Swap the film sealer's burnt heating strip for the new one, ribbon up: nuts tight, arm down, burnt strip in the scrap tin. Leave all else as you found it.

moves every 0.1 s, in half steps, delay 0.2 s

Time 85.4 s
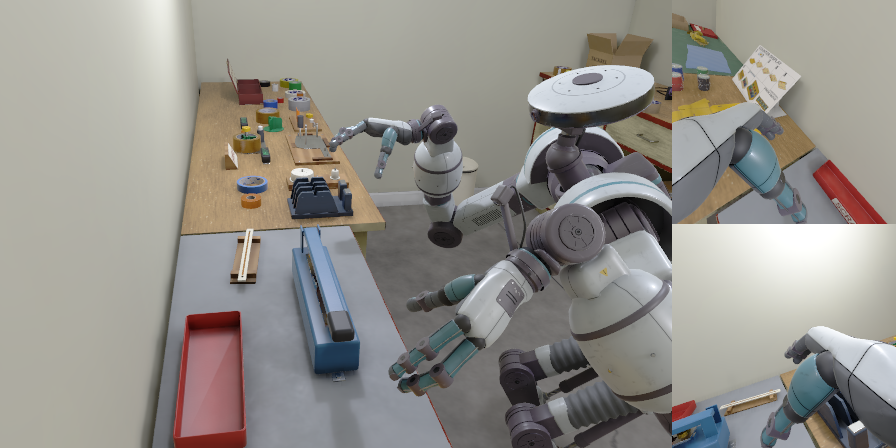C527 R516624595442558442419461543119t521486652i530630654m506630655e596706662 L529623406425562523522491597119t521513652i530370654m506370654e648665378

hold
B498501505
B493505518
B487509535
B481512551
B477515561
B475516567
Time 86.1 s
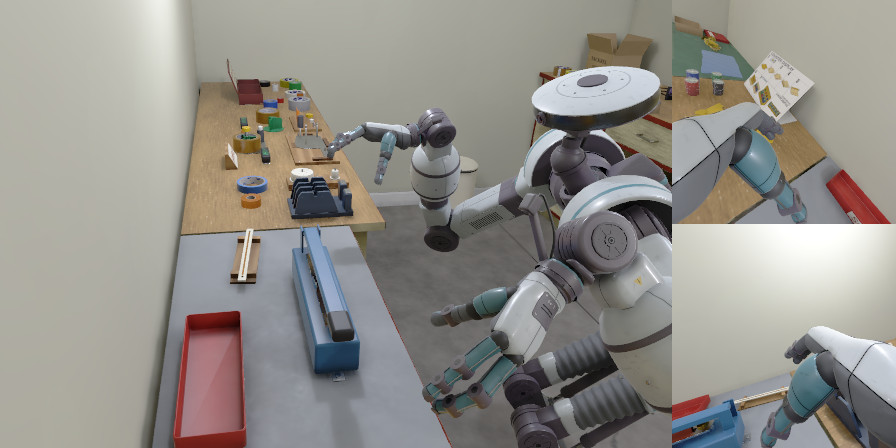C527 R515624581446557438416461537119t521486652i530630654m506630655e593706655 L541623394424563517515491598119t521514652i530370654m506370654e658665374

B475516566
B477514561
B481512551
B487509537
B493505519
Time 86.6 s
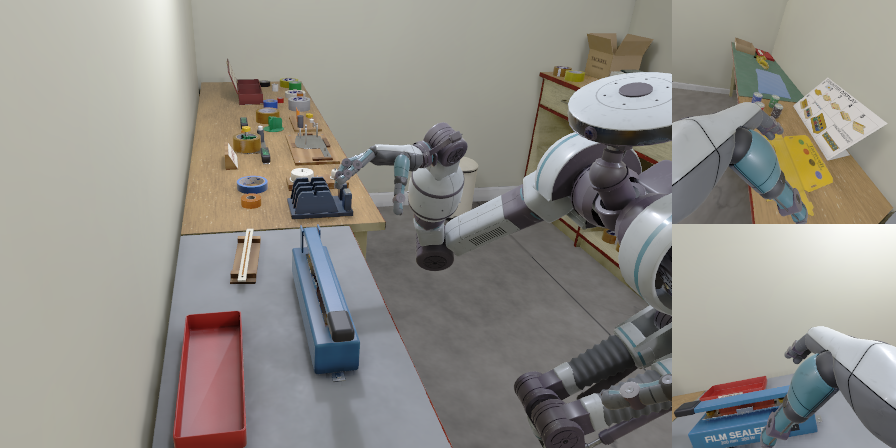C527 R523624532462558428409461516119t521486652i530630654m506630655e579706624 L592623357422562500492490599119t521514652i530370654m506370654e710665366

hold
hold
hold
hold
hold
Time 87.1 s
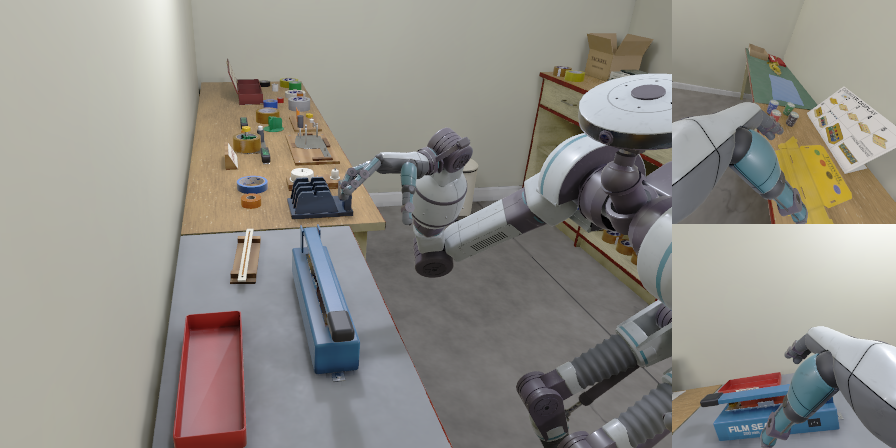C527 R525624523466558426409461512119t521486652i530630654m506630655e577706614 L602623352422562495487491599119t521514652i530370654m506370654e725665366

hold
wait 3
Li501500500m501500500
Li503500500m502500500
Li503500500m503500500
hold
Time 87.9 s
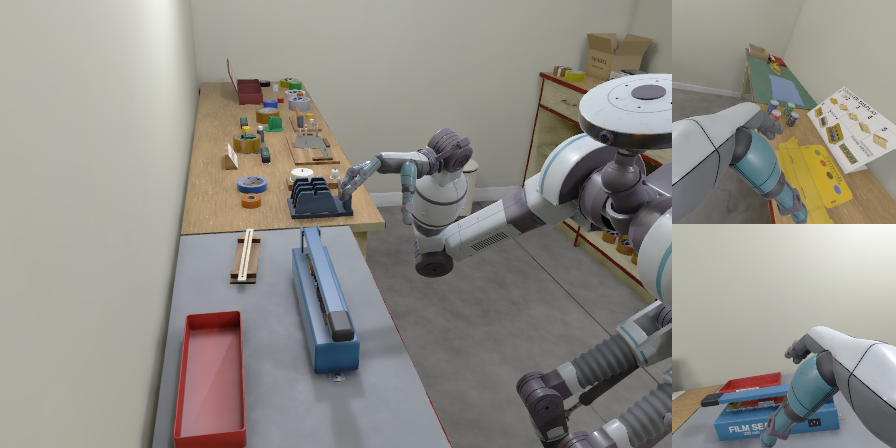C527 R525624523466558426409461511119t521486652i530630654m506630655e577706614 L603623351422562495487491599119t521514652i530370654m506370654e725665366

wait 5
Ri501500500m501500500
Ri503500500m502500500
Ri503500500m503500500
hold
hold
hold
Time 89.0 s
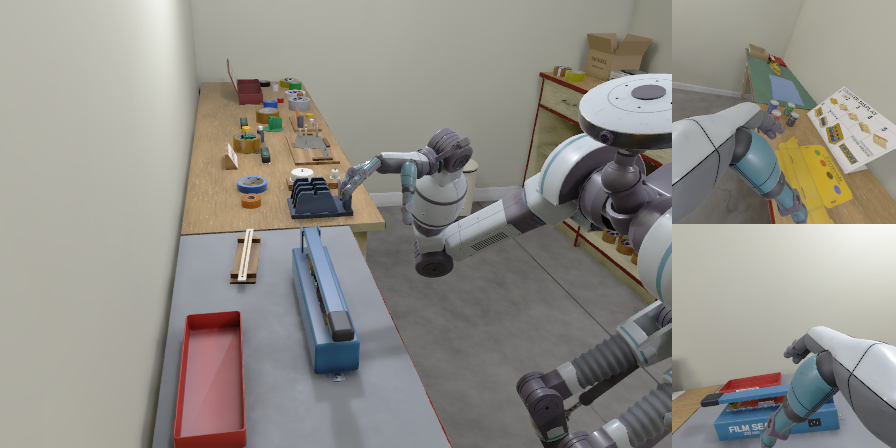C527 R525624523466558426409461511119t521486652i533629654m508630655e577706614 L603623351422562495487491599119t521514652i533371654m509370654e725665366

hold
R504498497500498500500i501499501 L496500500499502502500i501501501
R517492484502484501500t500503501i501494501m500496500 L468502502499508515500t500497501i501507501m500504500
R533484469504470500500t500507501i500490501m500493500 L440506505497514530500t500493501i500510501m500507500
R541482464504464500500t500510501i500490500m500490500 L427506509496518536500t500490501i500510500m500510500
R547482467504462497500t500510500i500494498m500490500 L424504515497518539500t500490500m500510500
R550480469503462495500t500510500i500494499m500489500 L426500525496520540500t500490500i500505499m500511500e500540518
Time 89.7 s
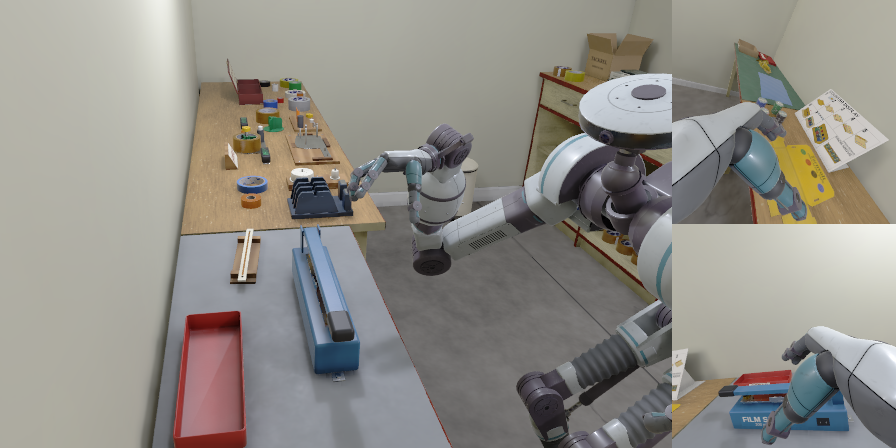C527 R530622519476559423408460497110t522492653i533620656m509625654e575705614 L594623352414551500495491599110t522508653i533381656m509375654e725668367

R552480470502462492500t500510500i500493500m500489500 L426496534494522541500t500490500i500507499m500511500
R557482469503460488500t500510500i500491500m500489500 L426494544492524540500t500490500i500510500m500511500
R558482468504460482500t500511500i500490500m500490500 L421490553490524540500t500489500i500510500m500510500
R558484466508458475500t500511500i500489500m500490500 L415484566486526538500t500489500i500511500m500510500
R562484463511458468500t500504500i500498500m500498500 L409480574483530536500t500489500i500511500m500511500
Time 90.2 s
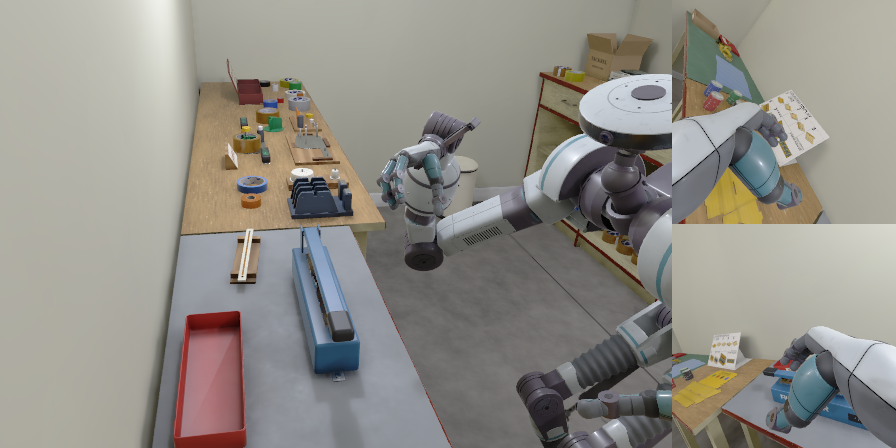C527 R546617510508563422413467465079t522508653i533607655m509607654e569699611 L573621361403520517517499599078t522492653i534393655m509393654e723678371

R558486461514462462500t501521498i499490499m500489498 L408478580479530534500t500490500i500511500m500511500e434514484
R553490459519468460500t500499500i500498500m500498500 L410474581476528531500t500491500i500510500m500511500e423510481
R544494459522476459500t500499500i500498500m500498500 L417472580475524526500t500491500i500505500m500505500e416504480
R535496459523484462500e462438486 L424472575474520521500t500497500i500505500m500505500e420490477
R527500457525492466500e466434502 L431472571474518518500t500497500e422484478
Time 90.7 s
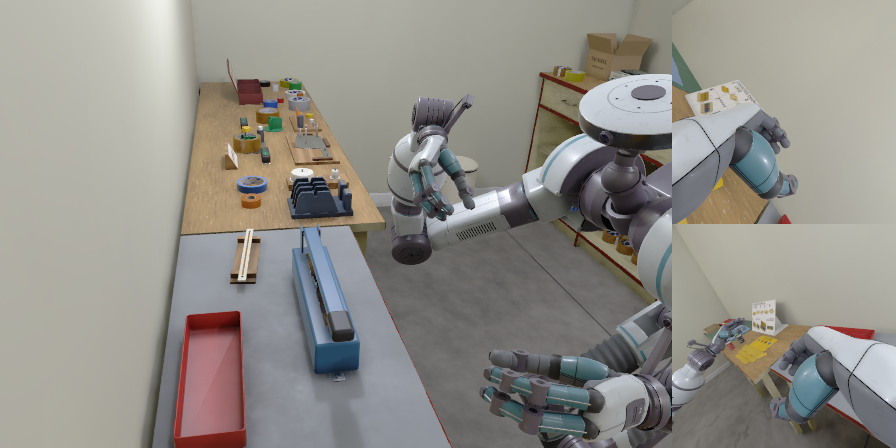C527 R563614501551562440424500435055t522521653i533597654m509597654e557687601 L549614382408497540538525589045t522476653i533410655m509410655e707682367

R521502457526498468500e469428505 L434472568474516517500t500500499i500501500m500501500e419486484
R517506450525504470500e471432500 L436472565473514514500t501487498i500506499m500506498e416488486
R512510446525508474500e472442484 L436474565472512511500t500499500i500501500m500501500
R509512444526512477500 L438474566472510511500t500496500i500503500m500503500
R507514444525516481500e476444475 L440474566471508510500t499504501i500498500m500498501
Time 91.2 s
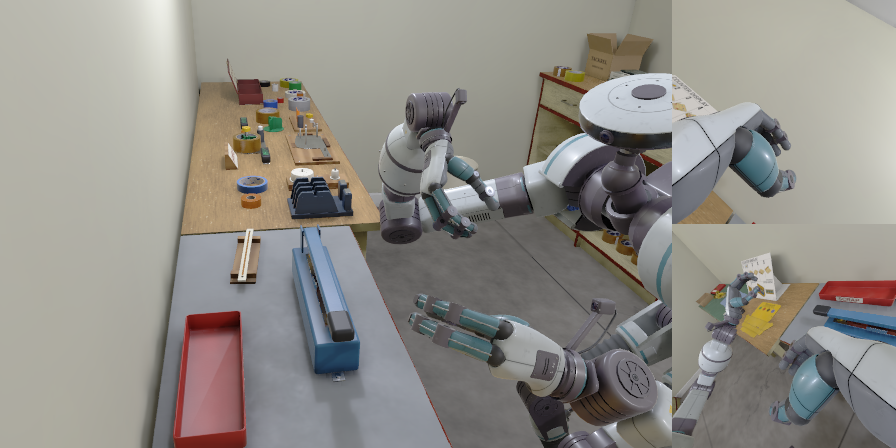C527 R571615489571555457432538437058t522518653i533597654m509597654e548670598 L531606401416496554545551573031t522467652i533416654m509416654e685679362

R505518443525518485500e479434488 L442474565472508509500i500498500e413486501
R502526441526522488500e480442477 L442472570470506508500e408490507
R501534434526526492500 L437472576465506508500e402488511
R497542428524530496500 L432474578463504507500e402478511
R493548426521532501500e485448462 L434474577462500506500e403470513
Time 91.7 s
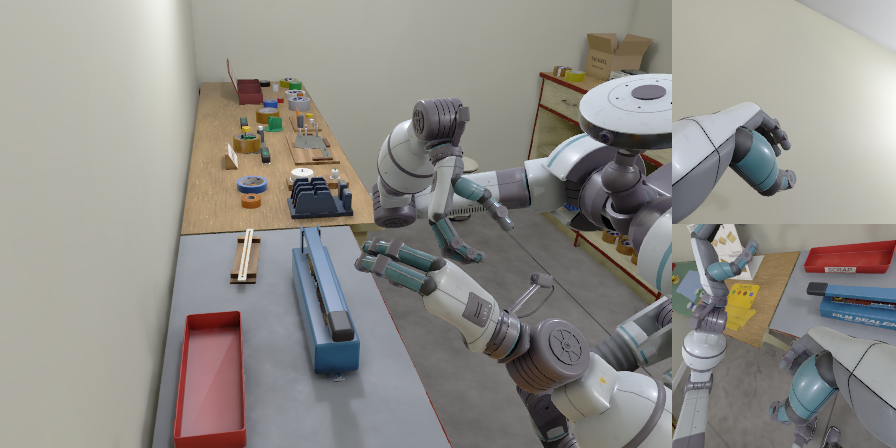C527 R573620473573554459432562460059t522518653i533597654m509597654e542655591 L515600420420506559544572553035t521470653i534414654m509414654e662675361

R490556429519534507500e486438473 L438476579460498505500e411458511
R488560432518534513500e490450466 L442480581459496503500
R486564436516532518500e493470455 L443484577457494502500
R485568438512528526500e495480451 L449488569456492499500
R481566442509526533500e496478454 L457494557453490497500
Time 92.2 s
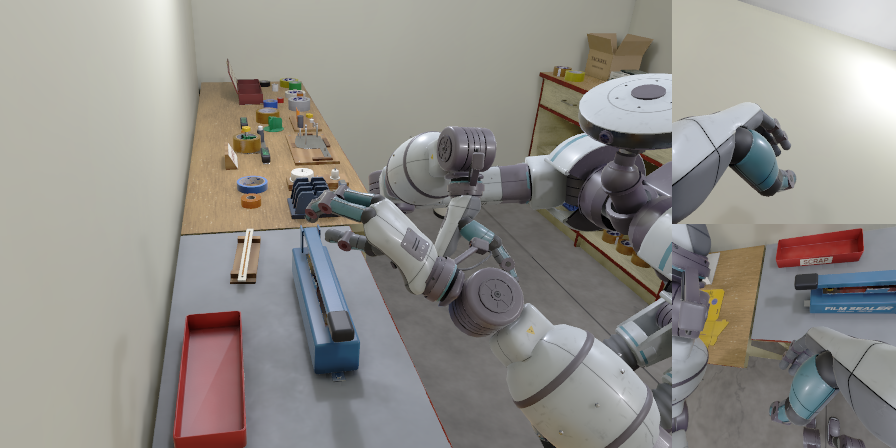C527 R570635454558566451423563493059t522518653i533597654m509597654e538643580 L497595441419523554541588523035t521470653i534414654m509414654e637666363

R478554448505522540500e497464456 L470498543450486494500
R477538456504516546500e496424467 L487502523451484492500
R471522464506512552500e497386474 L503508499452484488500
R465508472506508556500e502382472 L518514476454486485500
R459502478509502560500e507408466 L533518454458486480500
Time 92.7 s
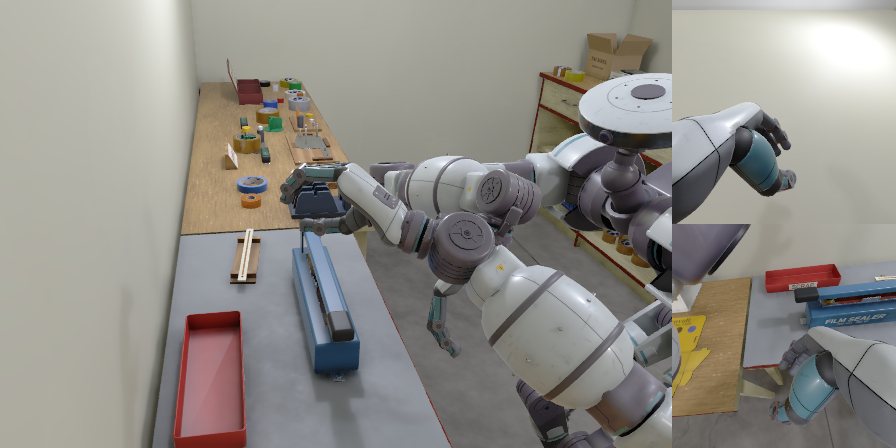C527 R564649440527581448409539512059t522518653i533598654m509597654e537632568 L488596451416543532543590492036t521470653i534414654m509414654e626642362

R452498484515498561500e509428462 L548520436466486479500
R447494490521498559500e511432463 L560522425474488476500
R443488499524496556500e516428470 L574526415483490474500
R441478507527494555500e519422478 L581522408492490474500e599474474
R440470514530494552500e520422485 L589522407499490475500e604490477
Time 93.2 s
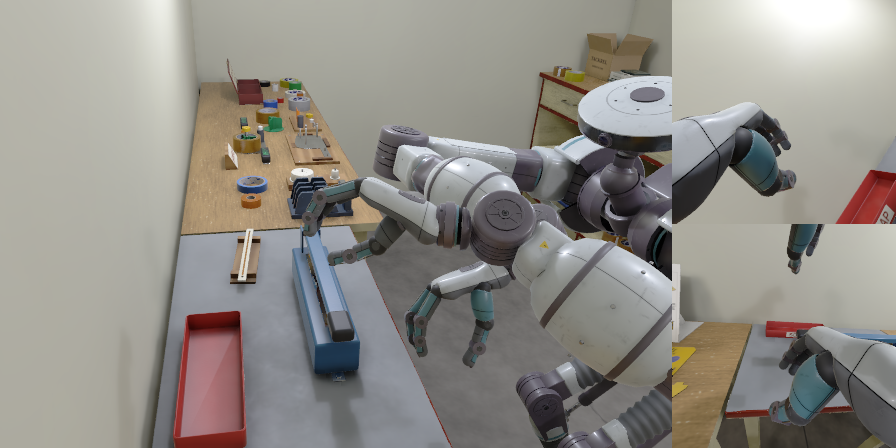C527 R548651435477588458403481514059t522518653i533598654m509597654e539609559 L500603435424565501561573469036t521470653i534414654m509414654e639624356

R441468521533496547500e520432490 L590530408503490475500
R440456524534496545500e518436504 L590522408509492477500
R444454529536494541500e518444509 L595524412513492477500
R450448531536494537500e521436517 L598522416517492479500
R456438532535494534500e527426522 L600522415520492481500
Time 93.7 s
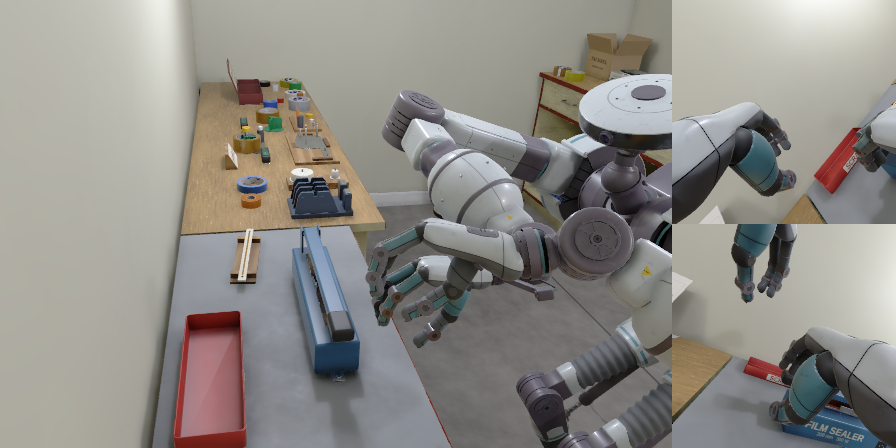C527 R532642440443579478419442500059t522518653i533598654m509597654e544589556 L523610412438578496576560475036t521470653i534414654m509414654e669621350

R473440529532494526500e524440525 L587520429518492484500
R498448523523496517500e508476526 L557512454513496491500
R508466515512498508500e497500521 L527506480507498495500
R503488508
L498502499
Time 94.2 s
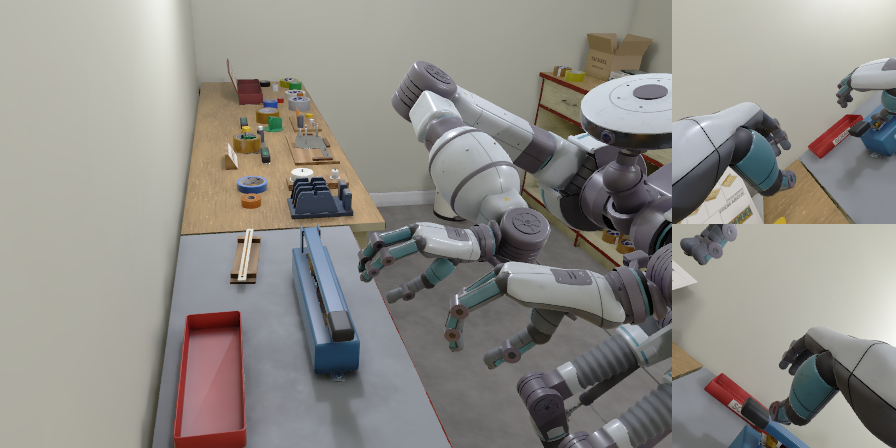C527 R524626448423563496439424475059t522518653i533598654m509597654e549575562 L548615393449586506585551489036t521470653i534414654m509414654e697623351

hold
hold
hold
R482536496t500501500i500499500m500499500
R461572493500498500500t500503500e483542490
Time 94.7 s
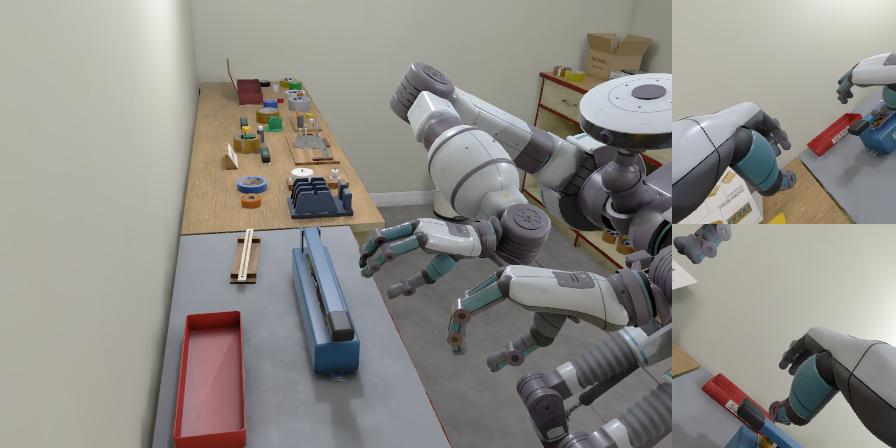C527 R524625449423563496439425475059t522518653i533598654m509597654e548576563 L548616393450587506586550490036t521470653i534414654m509414654e698623351

R450592489t500511499i500495499m500495499e480548491
R452586490t500502500i500499500m500499500e482550487
R457566493t500497500e485540495
R461542497t500499501i501500501m500500501
R471526500500498500500t500505500i500495500m500496500
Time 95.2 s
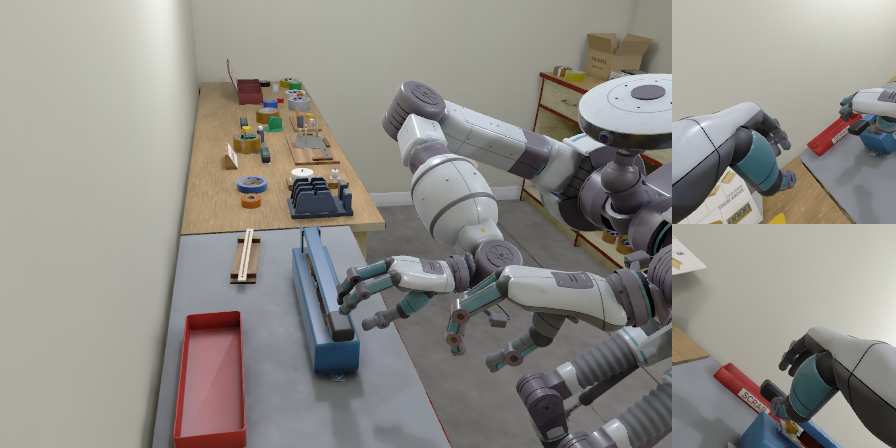C527 R514642447423563496439425474049t522525653i533594654m509594654e545585561 L547616393450587506586550490036t521470653i534414654m509414654e698623351

R479516501t500509500i500492500m500492500
R491508500t500510500i500490500m500490500
Rt500498500i500489500m500489500
R500500500t500504499i500497499m500499499
Rt501518496i499491498m500496498
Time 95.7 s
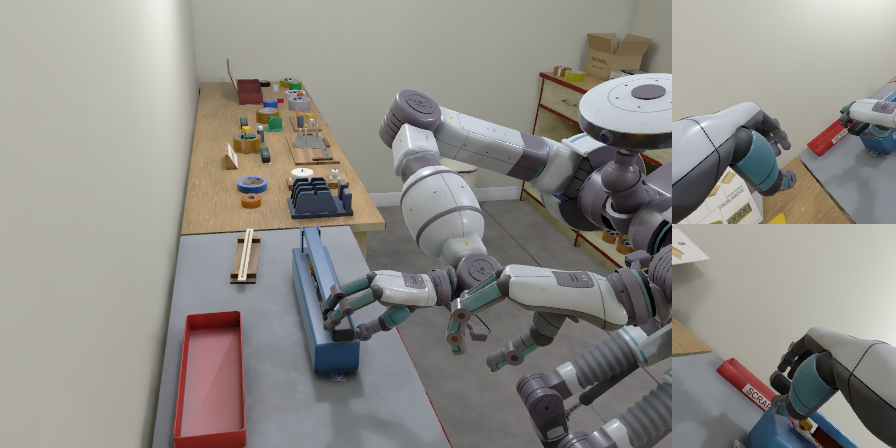C527 R507649446423563495440425474039t522528654i534589655m509586654e543591561 L548616393450587506586550490036t521470653i534414654m509414654e698623351

Rt502532491i498486496m500492496
R500498500t503534489i498482495m499488495
R500480500495500497500t503534489i498480495m499487496e503490508
R499458502488500497500e503484521
R499432506482500496500m500491498e504480533
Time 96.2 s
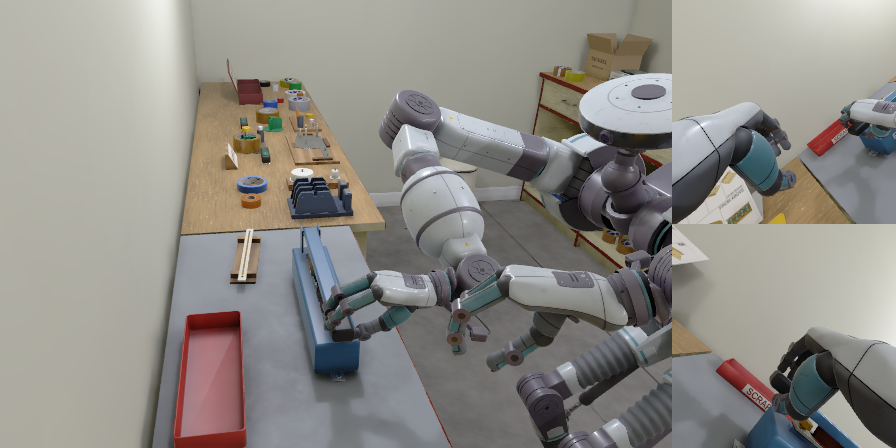C527 R507649446422563495440424474034t522530653i534588655m508582652e543591561 L548616393450587506586550490036t521470653i534414654m509414654e698623351

R499408511478502494500i499486496m500492497e505474545
R496404518474500490500e506480552
R495394524469500490500e507480565
R493386532468500489500e509478573
R492386540468500489500e511482574
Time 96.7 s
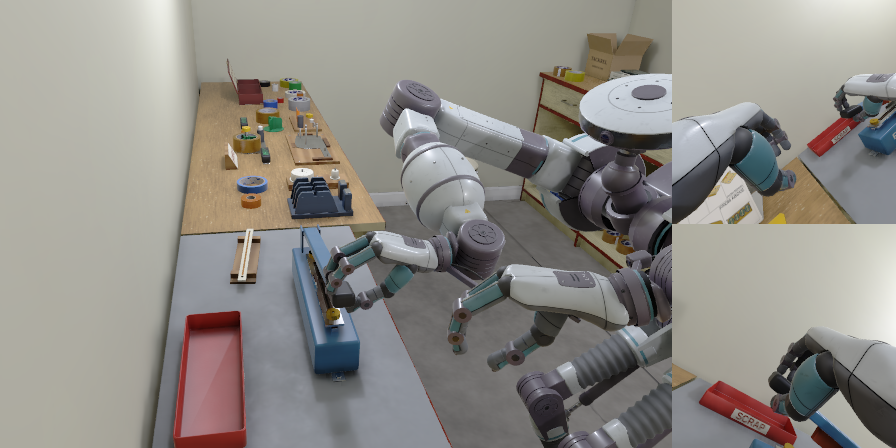C527 R507632448424563484438422488033t523528653i534585654m509579652e544587570 L548616393450587506586550490036t521470653i534414654m509414654e698623351

R490390548467498491500e512488581
R488396554467498491500e513494584
R487400560466498488500e517494586
R486404566466498488500e519500586
R484406575467498491500e521506590
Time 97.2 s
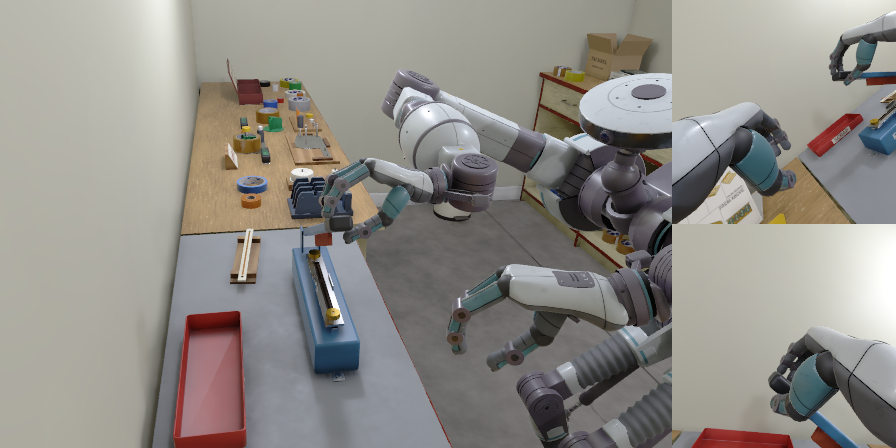C527 R505604459428559464434426512033t523528653i534585654m509579652e546584590 L548616393450587506586550490036t521470653i534414654m509414654e698623351

R483412578467498491500e524508589
R482418584468498489500e526514590
R480424588468496489500e529518592
R478432593467496491500e532524591
R478436598467498491500e535526590
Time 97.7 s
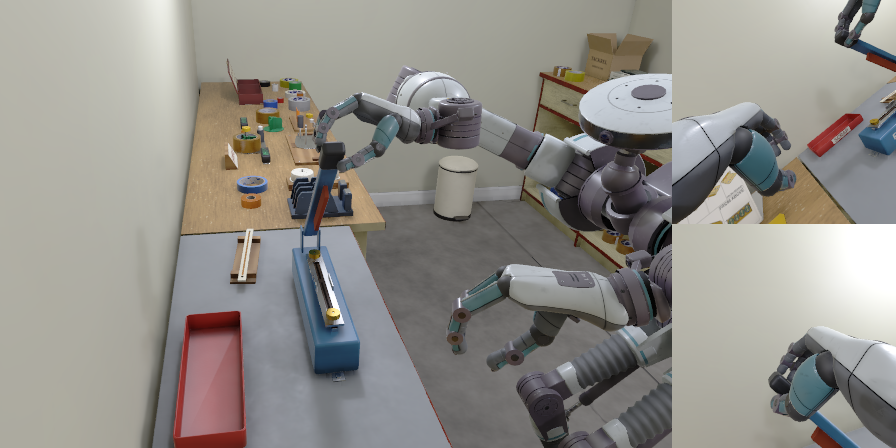C527 R501578480432548445428441536034t523528653i533585654m509579652e551586612 L548616393450587506586550490036t521470653i534414654m509414654e698623351

R476444602467498491500e537532589
R474450605465496490500e543536591
R474458610464496492500e546540589
R473464611466496493500e552538587
R473472611466496493500e555540584
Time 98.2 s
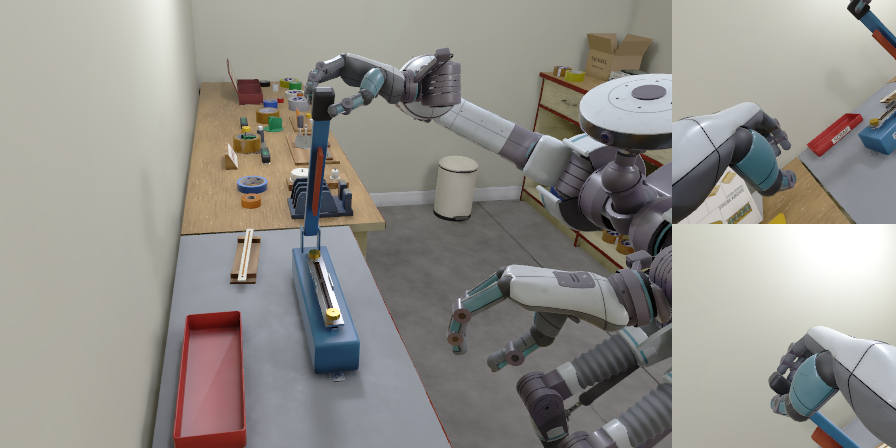C527 R496563506435532431425461553034t522528653i533585654m509579652e559594635 L548616393450586506586550490036t521470653i534414654m509414654e698623351

R473480613466496493500e557546580
R472488615466496493500e560548578
R471496617466496493500e567542574
R471504617466496493500
R472510611468496493500
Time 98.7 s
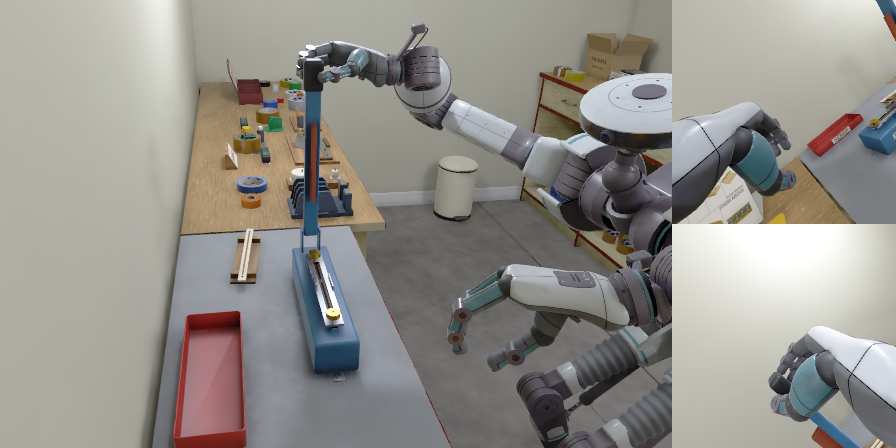C527 R490557536436512424423484562034t522528653i533584654m508579652e573605657 L548615393450586506586550490036t521470653i534414654m509414654e698623351

R475510585476496495500
R481508559484496497500
R486502529
Re512498508
hold
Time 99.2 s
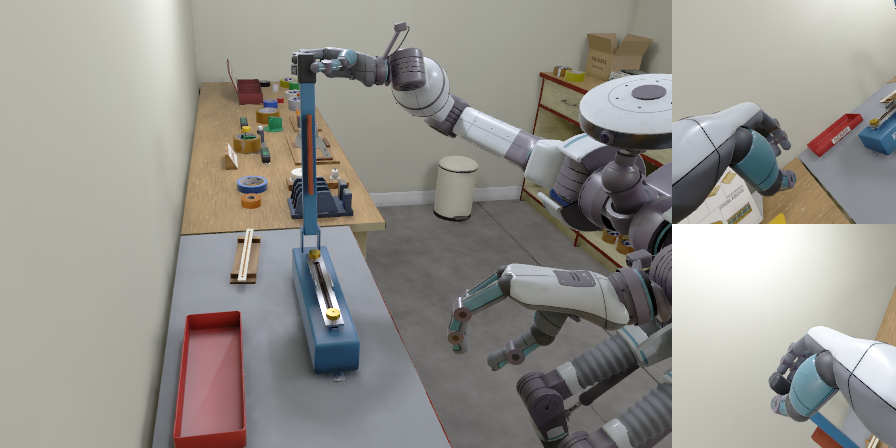C527 R485559558437498423423503563034t522527653i533584654m508579652e587615670 L548616393450587506586550490036t521470653i534414654m509414654e698623351

hold
R490498502498496499500t502528493i499489498m500494498
R492498503t501510498i500496499m500498499
Rt501500500i500501500m500501500
R491498500504496502500t501500500
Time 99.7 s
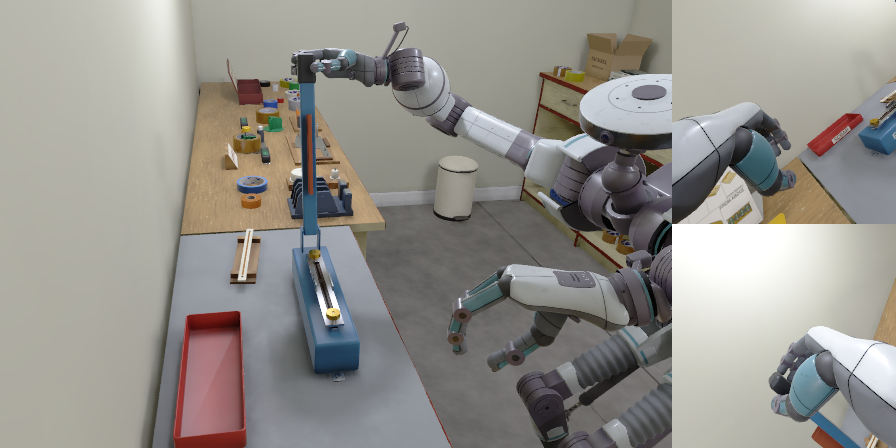C527 R485559558437497423423505563034t521527653i533584654m508579652e588614671 L548616393450587506586550490036t521470653i534414654m509414654e698623351

Rt501501500i500502500
Rm500502500
R505502509t500500499i500503500m500504500
R516504521502498501500t500497499i500507500m500511501 L500500500
R547506551506498501500t499495499i500509500m500512502
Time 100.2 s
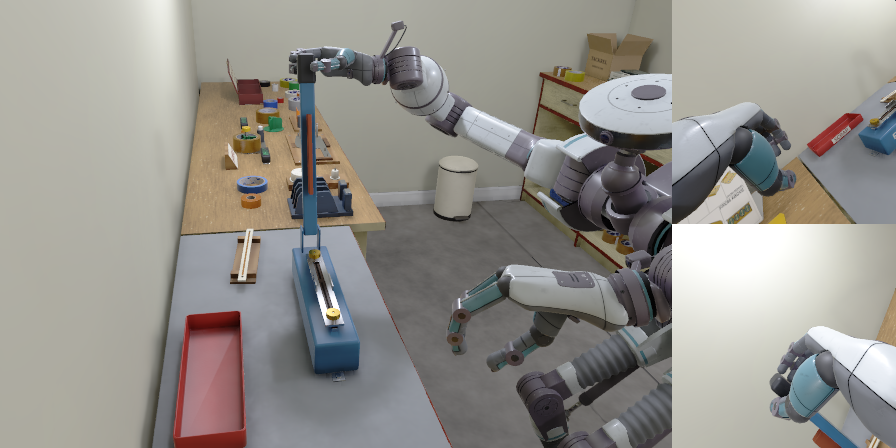C527 R484559558438498422422503562040t522523654i533586654m508581652e588614671 L548616393450587506586550490036t521470653i534414654m509414654e698623351

R572512572513496502500t499502500i500500501m501502503
R572526545529490500500t500502501m501498502
R554540499545486499500
R536548466553484501500i500495500m500497500e523494509
R528550456555484500500t500510499i500496499m499496499
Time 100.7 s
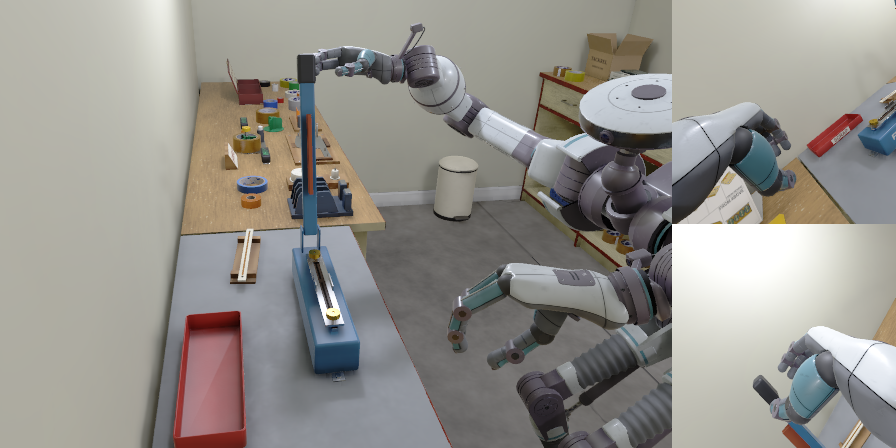C527 R498564570441510420419493558047t521522653i533590655m509588655e604618681 L548615394450586506586550490036t521470653i534414654m509414654e698623351

R529546458555486502500t500503500i500499500m500499500
R531546462555486502500t500504500i500499500 L498500508
R531546459555484500500t500505499i500498500m500498499 L481506540498504495500
R530546455555484500500t501518496i499492498m499492497 L461514572497506488500
R526550455555486500500t500502500i501500500m500499500e470478484 L446520590496508485500
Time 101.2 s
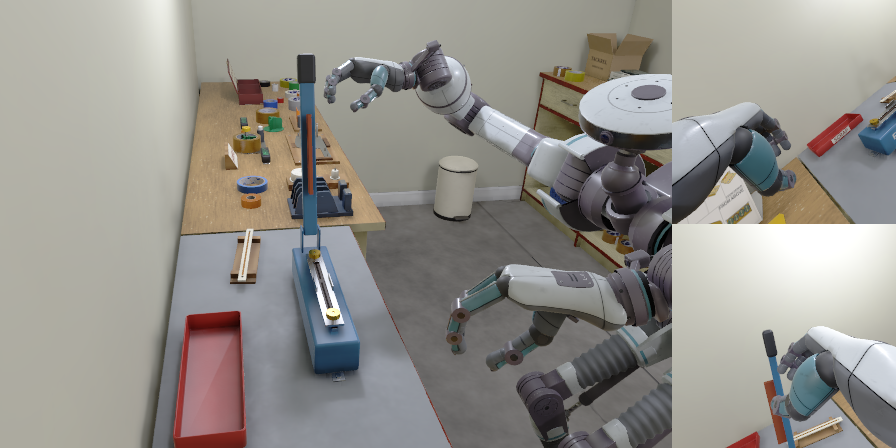C527 R506577560449544426414468540039t522527653i533587655m509586654e605616681 L548616393450587506586550490036t521470653i534414654m509414654e698623351

R526552455554486499500t499496501i501503501m500504501 L446518594496508485500
R530548455553484501500t499492502 L450516591498506486500
R531548453553484501500m500502501 L452516590498506486500e390484507
R530550452554486499500 L452516592497506488500e389480514
R524556449555488497500 L452516592497508488500e388480522
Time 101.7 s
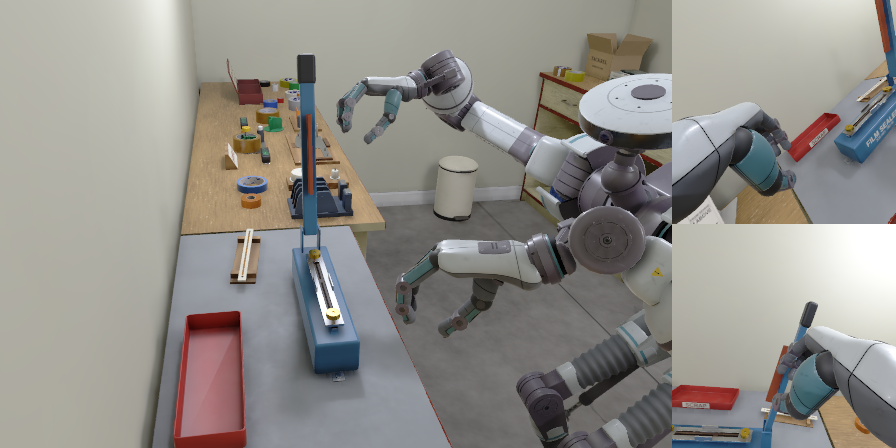C527 R516593548457578454411454504035t521531653i534586655m509586654e596611675 L535621418463593507591537483036t521470653i534414654m509414654e672621350

R502574439550498488500 L451520589496508485500
R475582431540510481500e401452406 L450518591498506486500
R448590429524522474500 L449524589498506486500
R429586435510532469500 L448526586496506485500e395482543
R420586440504536469500 L445534582495506482500
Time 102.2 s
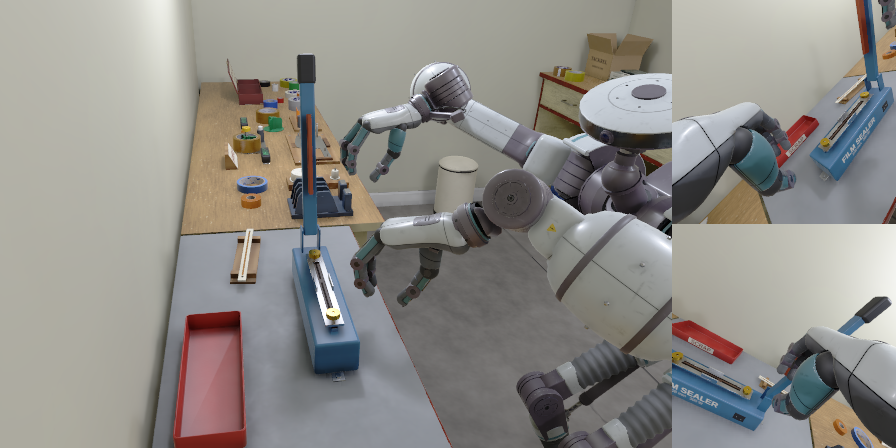C527 R516613534466594491407465485035t521530653i534586655m509586655e576601659 L522626442477597506594524476036t521470653i534414654m509414654e641617355

R419586446502536468500 L444546575494504480500
R420594459501528470500e440518416 L443562564493502477500
R426596478500518473500e461528446 L446566552492500479500
R454572494497510483500 L467554533495500487500e451506534
R484542501 L490534513
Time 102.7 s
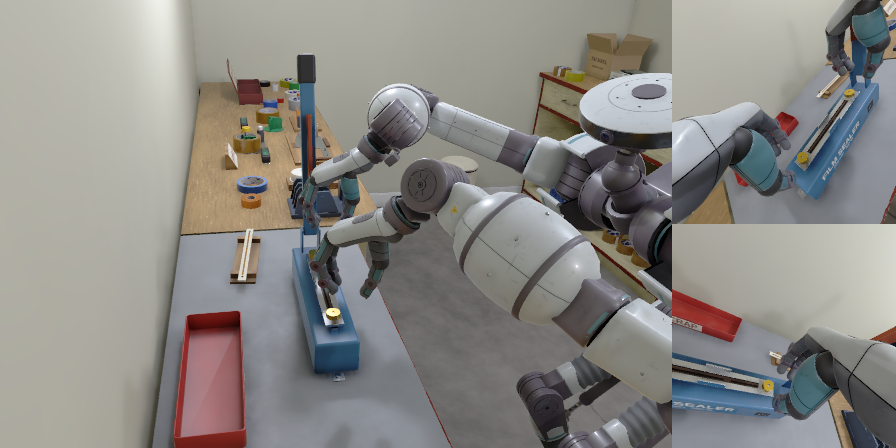C527 R497637521495600501401495511035t521530653i534586655m509586655e555601631 L508639461497600501596504472036t521470653i534414654m509414654e613614369

R499510502 L503508499
R506504501
R500500500
hold
hold
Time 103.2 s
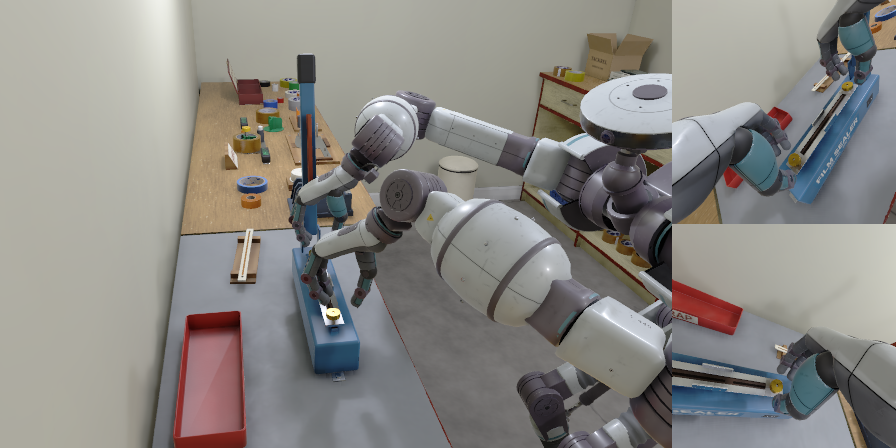C527 R494645520500600500401500514035t521530653i534586655m509586655e552605628 L505645464500600500596500472036t521470653i534414654m509414654e607616373

hold
L503498499
R500498500
hold
hold
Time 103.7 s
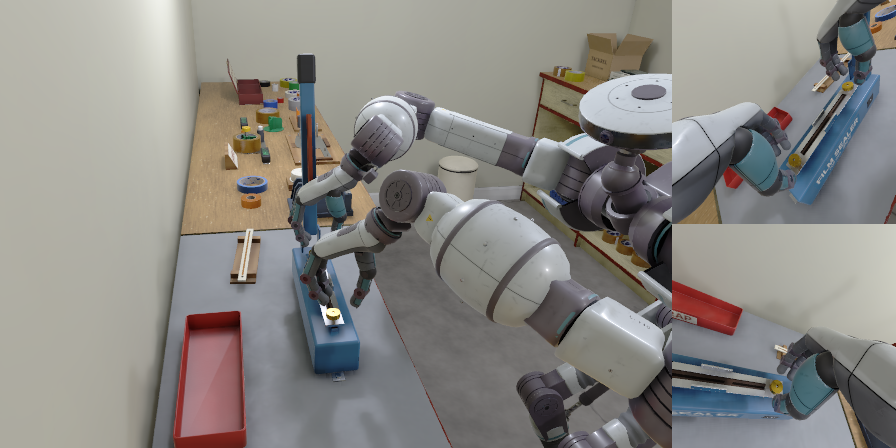C527 R494645520500600500401500514035t521530653i534586655m509586655e552605628 L505645464500600500596500472036t521470653i534414654m509414654e607616373

hold
hold
R499508502500512500500 L496510503500512500500
R496518503500524500500 L493522505500524500500
R496526500500528500500 L489530504500528500500
R496524500501528498500t500503500i500497500m500498500 L489530504502528501500t500498500i500501500m500502500
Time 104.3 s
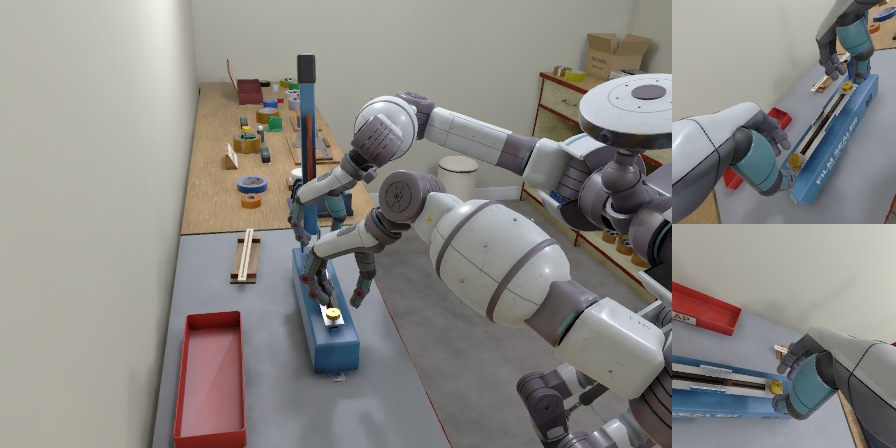C527 R493645521500600500402500518035t521530653i534586655m509586655e552605627 L505646464500600500595500469036t521470653i534414654m509414654e607616373

R497522501503528499500t500507500i500494500m500494500 L490528506502528501500t500494500i500505500m500505500
R497520501502526501500t500509500i500491500m500491500 L493526505500526500500t500491500i500508500m500508500e494514504
R498516499500516500500t500510500i500494500m500490500 L496518505500516500500t500490500i500510500m500510500
Rt500504500i500494500m500494500 L497508501500506500500t500496500i500505500m500505500
R500502500t500500499i499498499m500499499 Lt500501500i500505500m500505500
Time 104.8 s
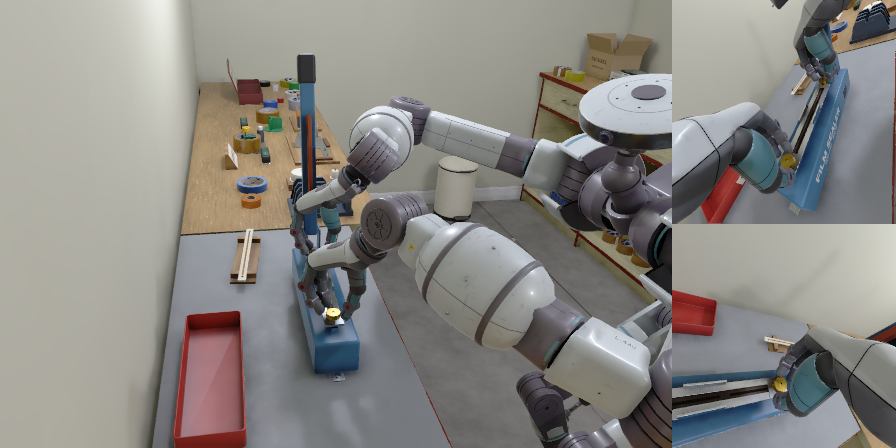C527 R492651521500600500409500542024t521536653i534580655m509580655e548607621 L503653466500600500584500445025t521465653i534418655m509419655e605622373

R500502500502494501500t502511496i499493497m500496497 L500502500500494500500t501490497i499504499m500504498
R500502500500466500500t503522493i498488496m499491496e514502531 L500502500500466500500t502479493i498509497m500509496
R502500501500436500500 L503502499501436498500t503470489i498512495m499512494
R501498503498422499500e535516570 L502500501498420499500i498513495e488474512
R499500502497416501500t501521492i497487496m500491496 L500500504498414499500i498515495m499512495
